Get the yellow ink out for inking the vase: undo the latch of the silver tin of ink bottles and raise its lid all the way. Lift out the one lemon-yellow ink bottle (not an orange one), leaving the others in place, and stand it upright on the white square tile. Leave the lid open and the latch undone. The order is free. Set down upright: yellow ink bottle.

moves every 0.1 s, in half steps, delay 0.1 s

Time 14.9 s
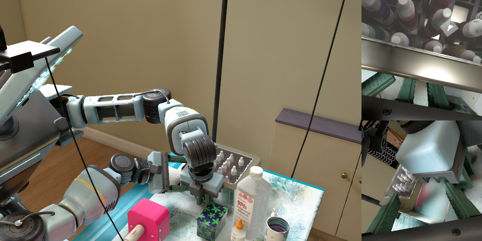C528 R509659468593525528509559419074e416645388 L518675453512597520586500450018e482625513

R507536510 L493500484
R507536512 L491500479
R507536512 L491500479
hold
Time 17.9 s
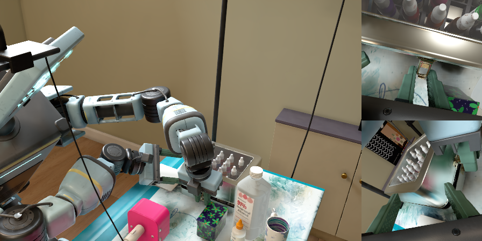C528 R502656472592529527507554416072e416641388 L516668450514596525586500449019e481621509

R508500496 L504446508517502489500e486452475
R516500491 L507446510519506487500e487458479
R517502489 L509448512521508487500e487466481
R513502489 L511446515521508487500e487466483
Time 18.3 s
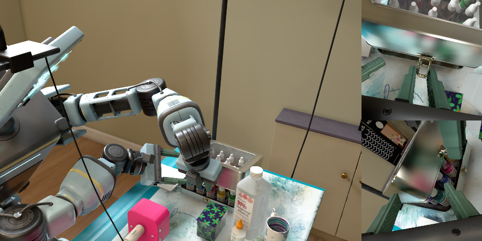C528 R504656471592529527508554416072e416640388 L517656452524590537585500447019e478610503

R488502499 L515438521525504484500
R456498509 L520430529529500482500
R429496492500498500500 L522428535529500480500e479456485
R421494457500494500500 L527430543531500480500e475450489
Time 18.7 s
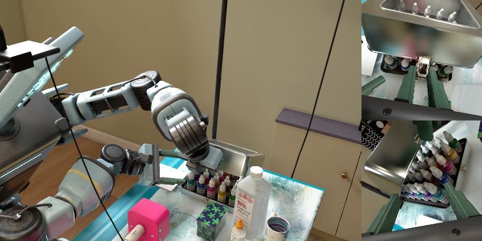C528 R498656472592529528508554416072e415641384 L521642457535578553584500445020e474602500

R422492432500492500500 L533430554531500480500e478454499
R425492424500490502500 L542432562531500480500e481462509
R427494422500490502500 L544434568529500480500e487472519
R425492420500490500500 L546436569531502480500
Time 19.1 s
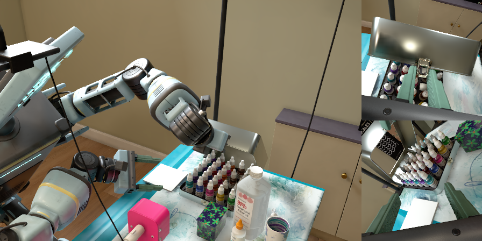C528 R481654458590529533513554417072e406640363 L529627469544558568584500445019e470594501

R425492420500490500500e428488404 L550448573531502480500
R425492420500490500500e418484407 L553458577529500480500
R425492420500490500500e409486413 L553468577523500485500e515514545
R425492420500490500500e397486418 L555474579515502489500e523532559
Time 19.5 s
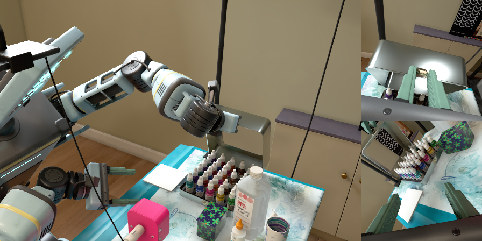C528 R465652441587529540519554418072e389638344 L540617486551535578584500445019e471594509

R425492420500490500500e387484422 L555486581512500493500e521534559
R430494426500492500500 L549494575510500493500e517534551
R455494453500494500500 L542500566508500494500e515532543
R483498483 L537506558508500496500e512532535
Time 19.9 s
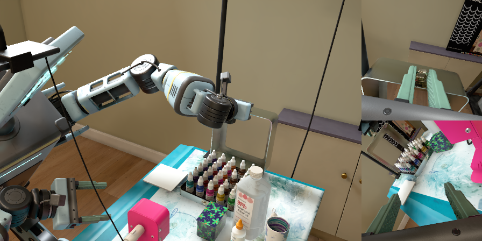C528 R450651425585529545524554419072e368635331 L551614502553527580583500445019e475601520

L533510550506500496500
L526508541506500496500
L515502523
hold
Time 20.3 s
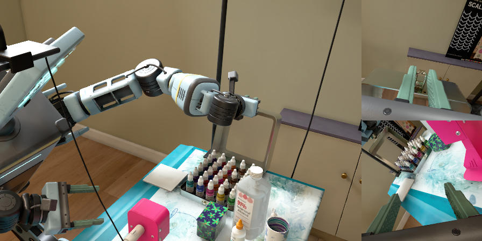C528 R449650424584529546525554420072e367635330 L557616511554522581583500445019e476605524

hold
hold
L500502502500500500510
L500502502500500500508
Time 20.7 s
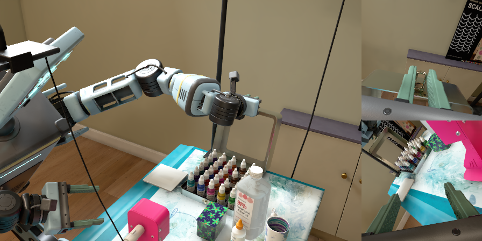C528 R449650424584529546525554420072e367635330 L558616512554521581583500445019e476605525

hold
hold
L496502492
L476500461494500504500
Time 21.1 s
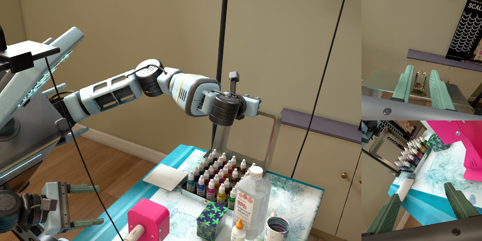C528 R449651424584529546525554420072e367635330 L558616513554521582583500445027e476605525

L456502430486500509500
L449512419477502511500e498486466
L454526425471500516500e494486468
L456530430469500520500e492482468
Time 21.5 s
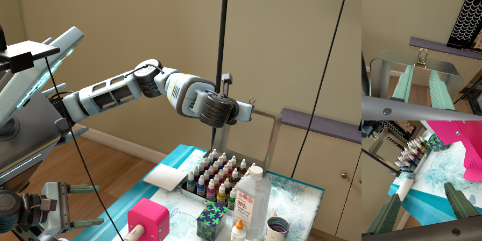C528 R449650424584529546525554420072e367635330 L549618499553535577583498444027e476604520

L456532428469500520500e490484473
L456530426467500518500e494488470
L456530428467500518500e496494474
L456532428467502520500e497496478
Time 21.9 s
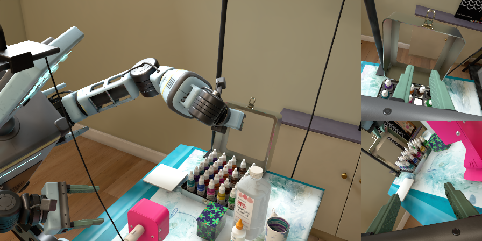C528 R449650424584529546525554420072e367634330 L539625483546559566583497445027e475600513

L456530428467502520497
L456530428467500520500
L460534432469500520500
L468538436469500520500
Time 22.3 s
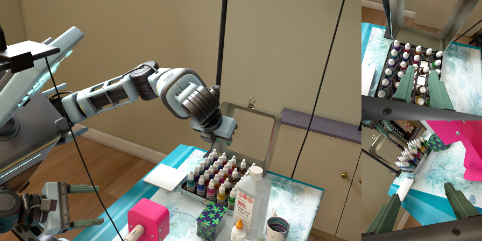C528 R449651424584529546525554420072e367635330 L528632466535581547583496445024e475602507

L475542441469500522500
L485550453469502522500
L498558462471502524500e510528499
L506562470471500526500
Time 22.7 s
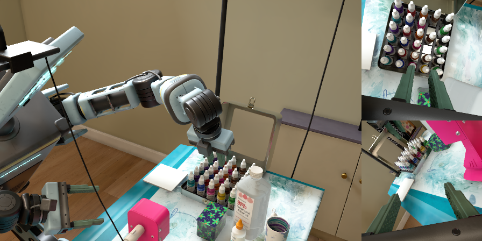C528 R449651424584529546525554420072e367635330 L525641456523593529583497445024e477606506

L510558473473500524500
L507538486485500513500
L502514496494500504500
hold
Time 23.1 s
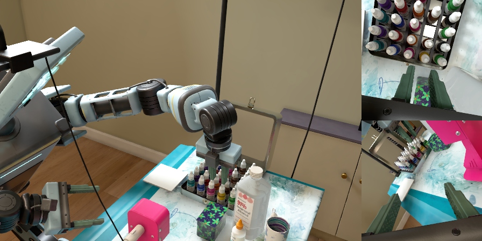C528 R450651424584529546525554420072e367635330 L526651451510598515584500445024e479613505

hold
L502500500
hold
L504508504
L513522513
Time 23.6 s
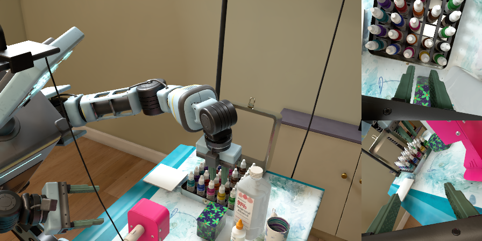C528 R449651424584529546525554420072e367635330 L526651451509599514584500445024e479613505

L517532515
L515536511
L506534506
L502532502
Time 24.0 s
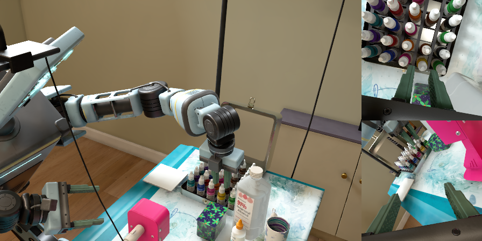C528 R449651424584529546525554420072e367635330 L529657453509599514584500445024e480616507

L500524500
L500514500
L500502500
hold
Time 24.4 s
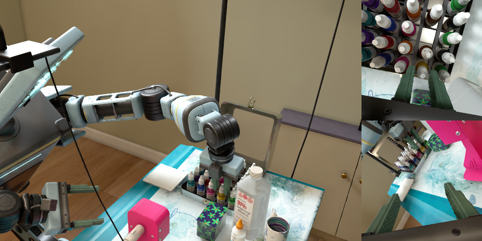C528 R449651424584529546525554420072e367635330 L529662454510598515584500445024e481619508

L500498500500500500497
L500500500
L500500500500500500497
hold
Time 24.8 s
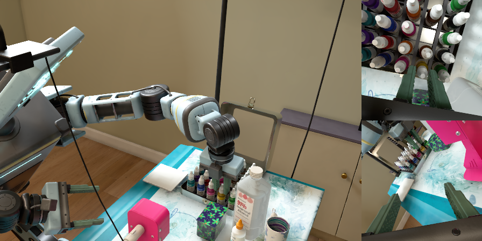C528 R449651424584529546525554420072e367635330 L529662454510598514584500445018e481619508

L500500500500500500497
hold
L500500500500500500497
hold
L500492500
L500476500
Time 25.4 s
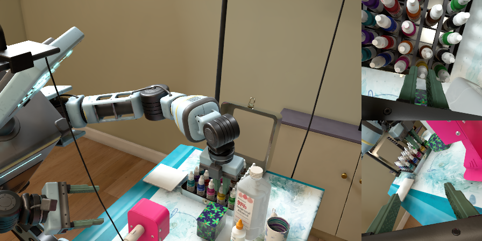C528 R449651424584529546525554420072e367635330 L529662454510598514584500445016e481619508

L500462498e496478492
L500458498e493476488
L492462496e494480494
L478468493e494482504
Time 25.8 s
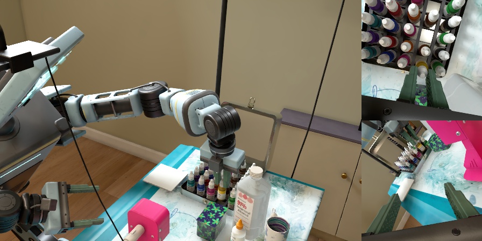C528 R449650424584529546525554420072e367635330 L529655453510599514584500445016e480615507

L463472488
L453480485
L459490486
hold
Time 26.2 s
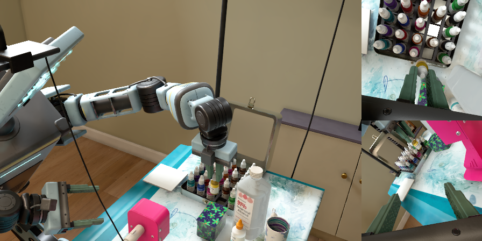C528 R449650424584529546525554420072e367635330 L521649451510598515584500445016e479612508

L496498498
hold
hold
hold
hold
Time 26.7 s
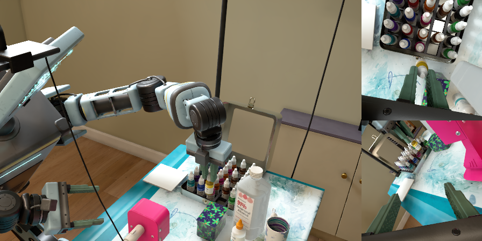C528 R449651424584529546525554420072e367635330 L520649450510598515584500445016e479612508

L496498498
hold
hold
hold
L465500522
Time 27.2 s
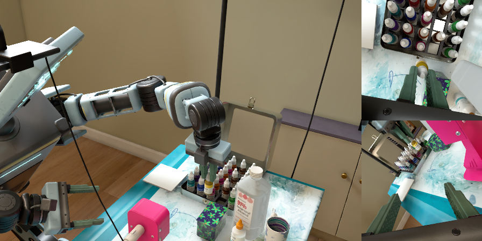C528 R449651424584529546525554420072e367635330 L519648450509598515584500445016e479612508

L428502544
L415502559e499498588
L415504557e493496583
L425508558
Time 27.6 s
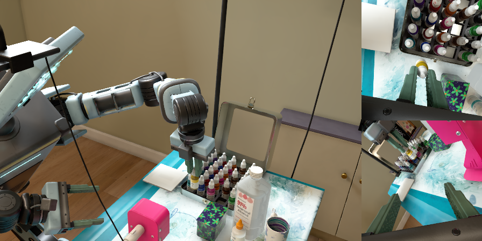C528 R449650424584529546525554420072e367634330 L507649458510598515584500445016e479612521

L436512564
L450514567
L460520568
L468524568
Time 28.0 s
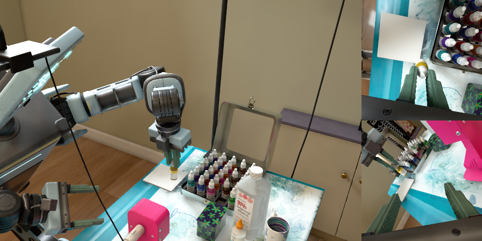C528 R449650424584529546525554420072e367635330 L493651471510598514584499445016e477614537

L474524564
L483526545
L491528525
L496528508
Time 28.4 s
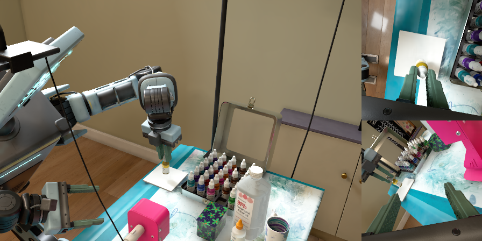C528 R449650424584529546525554420072e367635330 L488656484510598514584500445016e473619550

L498526502e498506506
L500516500e498496502
Le498496504
hold
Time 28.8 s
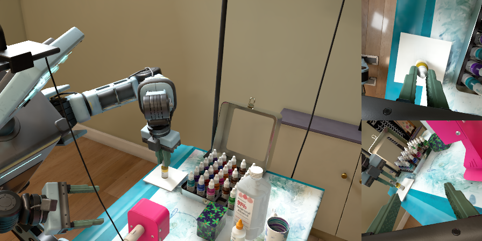C528 R449650424584529546525554420072e367635330 L487661485510598515584500445016e473620552

hold
L500502500500500500520
hold
hold
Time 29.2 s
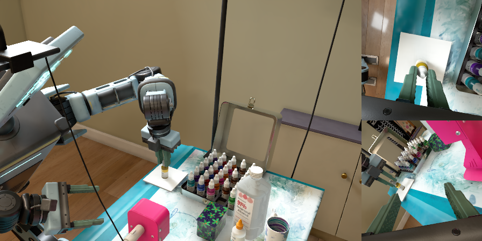C528 R449651424584529546525554420072e367635330 L487662485510598515584500445030e473620552

hold
L500494500
L500470500
L500444500
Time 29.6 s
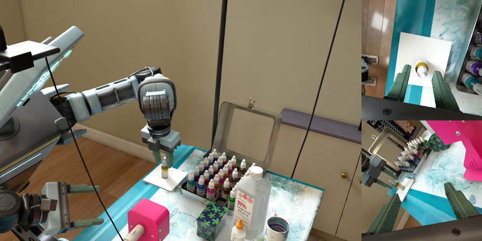C528 R449651424584529546525554420072e367634330 L487661485510598515584500445036e473619552

L492428508
L485422519
L476418533e481468517
L470424540e469454526
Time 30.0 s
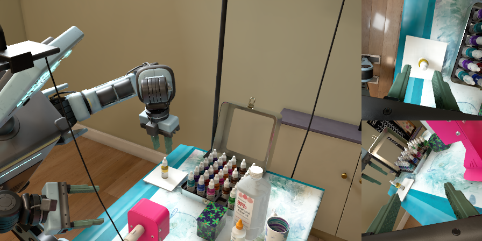C528 R449651424584529546525554420072e367634330 L486647487510598514584500445036e471615552

L478452527e475464521
Le489484511
hold
hold
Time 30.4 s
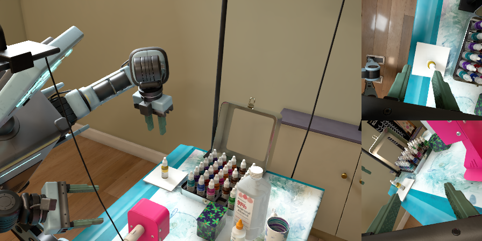C528 R449650424584529546525554420072e367635330 L481637492510598515584500445036e467608556

hold
hold
hold
hold
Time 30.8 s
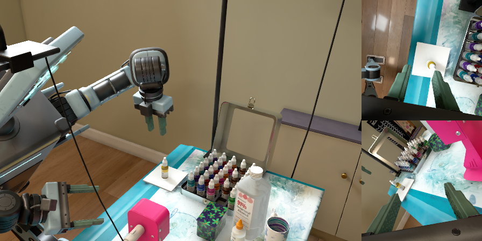C528 R449651424584529546525554420072e367635330 L481637492510598515584500445036e467608556

hold
hold
hold
hold
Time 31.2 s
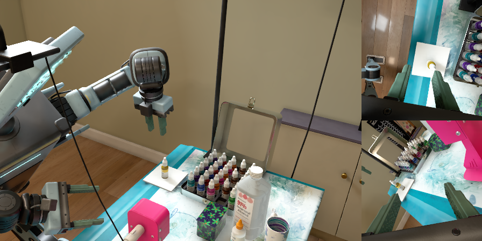C528 R449651424584529546525554420072e367635330 L481637492510598515584500445036e467608556

done
